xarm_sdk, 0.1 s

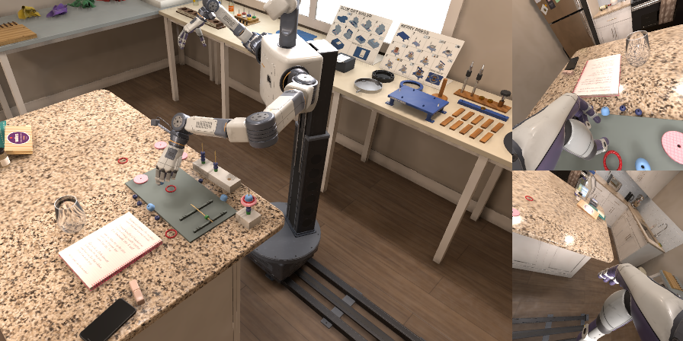R 338 -525 261, 0 0 -100, 100 0 0, 96, tips 15 -12 123, 21 106 124, 4 106 125, -13 107 122, -28 104 102. L 640 284 94, 22 -14 -96, -52 -85 0, 16, tips 15 -25 125, 15 -69 126, 6 -43 74, -10 -40 66, -21 -39 60. Base. Camera 717 1505 1072, -27 -74 -62, -95 32 3
right.set_servo_cartesian([338.2, -525.2, 261.3, 180.0, 0.0, 90.0])
right.set_gripper_position(850)
right.move_thumb(14.9, -12.0, 123.1)
right.move_index(21.1, 105.6, 124.2)
right.move_middle(3.9, 106.3, 125.3)
right.move_ring(-12.5, 106.7, 121.6)
right.move_little(-28.1, 104.4, 102.2)
left.set_servo_cartesian([640.2, 283.5, 93.5, 179.9, -15.3, -31.6])
left.set_gripper_position(145)
left.move_thumb(14.6, -24.6, 124.6)
left.move_index(15.3, -68.7, 125.7)
left.move_middle(6.3, -43.1, 73.8)
left.move_ring(-10.1, -40.2, 65.8)
left.move_little(-21.3, -38.7, 59.8)
base.move(0.0, 0.0, 0.0)

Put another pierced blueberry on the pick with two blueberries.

right.set_servo_cartesian([338.4, -525.4, 260.9, 180.0, 0.0, 90.0])
left.set_servo_cartesian([667.2, 289.4, 79.7, 179.9, -15.2, -21.7])
left.set_gripper_position(143)
left.move_thumb(14.8, -24.6, 124.6)
left.move_index(15.1, -68.2, 125.7)
left.move_middle(6.4, -43.1, 73.7)
left.move_ring(-10.1, -40.8, 65.0)
left.move_little(-20.6, -38.9, 59.3)
base.move(0.0, 0.1, 0.0)
